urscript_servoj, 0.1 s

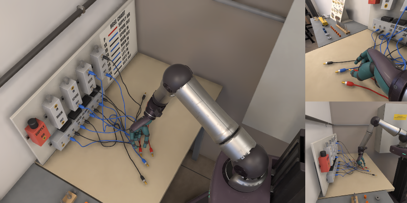R joints 28 65 -14 90 -107 -69 78, 478 -116 51, -24 57 -79, 92 39 0, 12, tips 15 28 125, 15 66 125, 6 44 74, -10 40 66, -21 39 60. Torso joints 790. Base. Camera 245 507 1280, 16 -57 -80, -96 -27 0
servoj([0.4839, 1.1340, -0.2446, 1.5739, -1.8626, -1.2004, 1.3687])
rq_move(222)
set_thumb([0.015, 0.028, 0.125])
set_index([0.015, 0.066, 0.125])
set_middle([0.006, 0.044, 0.074])
set_ring([-0.010, 0.040, 0.066])
set_little([-0.021, 0.039, 0.060])
set_torso([0.790])
set_base([0.000, 0.000, 0.0000])

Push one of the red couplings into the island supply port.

servoj([0.4878, 1.1493, -0.2432, 1.5630, -1.8596, -1.1984, 1.3640])
rq_move(226)
set_thumb([0.015, 0.030, 0.125])
set_ring([-0.010, 0.041, 0.066])
